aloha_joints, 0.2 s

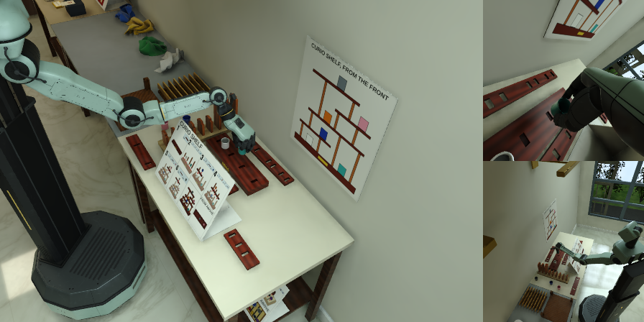R joints -34 43 56 -28 -76 52, 734 350 921, -1 0 -100, 96 -28 -1, 19, tips 19 29 148, 21 80 150, 8 54 76, -14 51 67. Torso joints 693. Base. Camera 1058 -843 2111, -18 67 -72, 95 30 4
[-0.602, 0.746, 0.985, -0.495, -1.330, 0.909, 0.16, 0.019, 0.029, 0.148, 0.021, 0.080, 0.150, 0.008, 0.054, 0.076, -0.014, 0.051, 0.067, 0.693, 0.000, 0.000, 0.000]

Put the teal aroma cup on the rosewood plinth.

[-0.557, 0.789, 0.821, -0.530, -1.238, 1.014, 0.03, 0.020, 0.042, 0.146, 0.022, 0.067, 0.147, 0.008, 0.054, 0.076, -0.014, 0.050, 0.068, 0.693, 0.000, 0.000, 0.000]
